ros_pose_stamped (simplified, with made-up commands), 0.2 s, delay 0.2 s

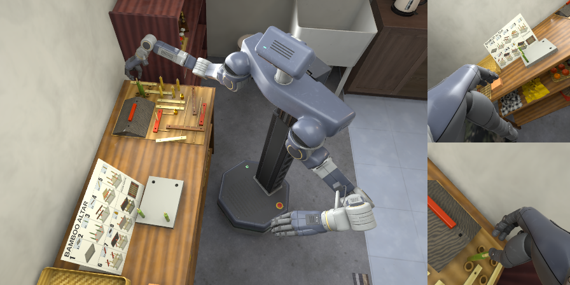R 390 -715 197, 0 1 -100, 90 -44 0, 21, tips 15 29 125, 23 65 126, 6 65 125, -10 40 66, -22 39 59. L 312 408 396, 19 -15 -97, -77 60 -24, 96, tips 15 12 123, 21 -106 124, 4 -106 125, -13 -107 122, -28 -104 102. Base. Camera 683 496 1374, -30 -44 -85, -83 56 0
right_pose: {position: {x: 0.3895, y: -0.7154, z: 0.1967}, orientation: {x: -0.848, y: -0.530, z: -0.002, w: 0.003}}
right_gripper: {position: 0.0209}
right_thumb: {thumb_x: 0.0147, thumb_y: 0.0292, thumb_z: 0.1248}
right_index: {index_x: 0.0235, index_y: 0.0650, index_z: 0.1255}
right_middle: {middle_x: 0.0059, middle_y: 0.0652, middle_z: 0.1249}
right_ring: {ring_x: -0.0096, ring_y: 0.0400, ring_z: 0.0661}
right_little: {little_x: -0.0215, little_y: 0.0391, little_z: 0.0595}
left_pose: {position: {x: 0.3123, y: 0.4076, z: 0.3958}, orientation: {x: -0.436, y: 0.892, z: -0.109, w: 0.053}}
left_gripper: {position: 0.0960}
left_thumb: {thumb_x: 0.0151, thumb_y: 0.0120, thumb_z: 0.1231}
left_index: {index_x: 0.0211, index_y: -0.1057, index_z: 0.1242}
left_middle: {middle_x: 0.0040, middle_y: -0.1062, middle_z: 0.1253}
left_ring: {ring_x: -0.0125, ring_y: -0.1069, ring_z: 0.1215}
left_little: {little_x: -0.0281, little_y: -0.1044, little_z: 0.1022}
base: {forward: 0.0000, left: 0.0000, turn_left: 0.000}

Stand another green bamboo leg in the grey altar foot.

right_pose: {position: {x: 0.3778, y: -0.7545, z: 0.1774}, orientation: {x: -0.848, y: -0.530, z: 0.000, w: 0.000}}
right_gripper: {position: 0.0205}
right_index: {index_x: 0.0234, index_y: 0.0650, index_z: 0.1255}
right_little: {little_x: -0.0213, little_y: 0.0391, little_z: 0.0595}
left_pose: {position: {x: 0.3129, y: 0.4073, z: 0.3956}, orientation: {x: -0.436, y: 0.892, z: -0.109, w: 0.052}}
